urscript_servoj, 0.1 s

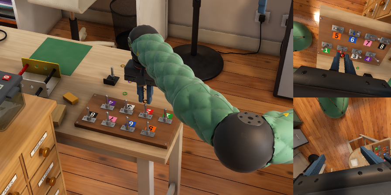R joints 116 28 -83 117 119 -97 92, 542 31 322, 0 0 -100, 0 100 0, 110. L joints 116 54 -118 101 103 -81 -39, 786 351 88, 0 1 -100, 99 14 0, 15. Torso joints 490. Camera 250 1322 1056, 36 -66 -66, -88 -47 -2
servoj([2.0246, 0.4929, -1.4418, 2.0350, 2.0784, -1.6856, 1.5981]) # right
rq_move(0) # right
servoj([2.0181, 0.9361, -2.0517, 1.7690, 1.7956, -1.4135, -0.6742]) # left
rq_move(220) # left
set_torso([0.490])

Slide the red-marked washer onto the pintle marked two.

servoj([2.0143, 0.9367, -2.0521, 1.7689, 1.7929, -1.4105, -0.6742]) # left
rq_move(234) # left
